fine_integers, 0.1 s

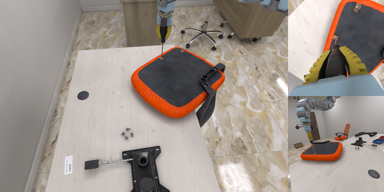R 790 94 238, 0 1 -100, -62 -79 -1, 17. Base. Camera -20 592 854, 57 -25 -78, -43 -90 -2
79038,9375,23763,-29624,10225,28,1723,0,0,0

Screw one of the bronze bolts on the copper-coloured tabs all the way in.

78982,9427,23563,-30250,8591,-63,434,-4,-10,-3
